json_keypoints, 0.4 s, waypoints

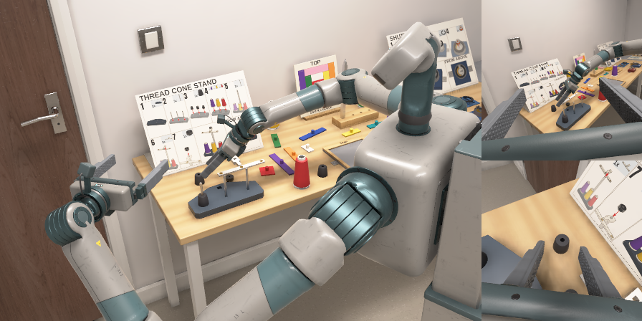R 789 -100 62, 59 30 -75, 46 -89 0, 60. L 556 340 395, 36 -93 -9, -93 -37 3, 128. Base. Camera -315 947 1019, 57 -63 -52, -76 -64 -6
{"right": {"points": [717.9, -136.4, 151.7, 770.7, -64.4, 62.1, 807.2, -135.6, 62.1]}, "left": {"points": [513.0, 451.4, 405.9, 487.5, 313.0, 397.1, 625.2, 367.1, 392.1]}, "base": [0.0, 0.0, 0.000]}

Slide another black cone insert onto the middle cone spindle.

{"right": {"points": [750.1, -118.3, 109.3, 803.7, -46.6, 20.0, 839.6, -118.2, 19.9]}, "left": {"points": [513.1, 451.4, 406.0, 487.5, 313.0, 397.2, 625.2, 367.0, 392.2]}}
